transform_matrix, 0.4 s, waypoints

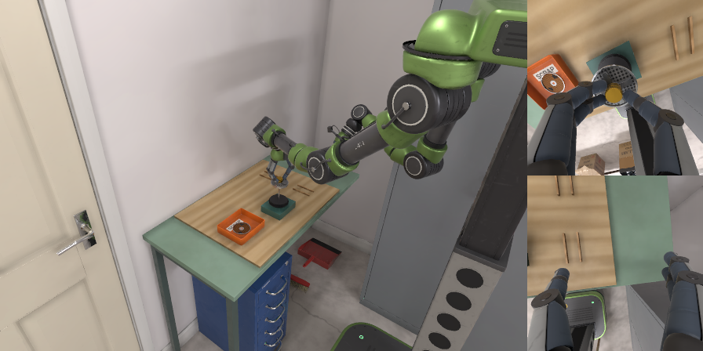R 531 -346 1024, 41 -11 -91, -3 -99 11, 126, tips 0 -75 145, 12 74 147, -12 74 146. L 607 -48 1028, 0 1 -100, -51 -86 -1, 23, tips 0 20 145, 12 -20 147, -12 -20 147. Base. Camera -57 962 1795, 50 -68 -53, -80 -61 2
right matrix: 0.914 -0.026 0.406 0.531 0.021 -0.994 -0.111 -0.346 0.406 0.110 -0.907 1.024; gripper: 0.126; thumb: 0.000 -0.075 0.145; index: 0.012 0.074 0.147; middle: -0.012 0.074 0.146
left matrix: 0.862 -0.507 -0.001 0.607 -0.507 -0.862 0.010 -0.048 -0.006 -0.007 -1.000 1.028; gripper: 0.023; thumb: 0.000 0.020 0.145; index: 0.012 -0.020 0.147; middle: -0.012 -0.020 0.147
base: 0.000 0.000 0.000

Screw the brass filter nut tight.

right matrix: 0.914 -0.026 0.406 0.531 0.021 -0.993 -0.112 -0.346 0.406 0.111 -0.907 1.024; thumb: 0.000 -0.075 0.146; index: 0.012 0.074 0.146
left matrix: 0.879 0.476 -0.005 0.608 0.476 -0.879 0.005 -0.047 -0.002 -0.007 -1.000 1.028; gripper: 0.025; thumb: 0.000 0.022 0.145
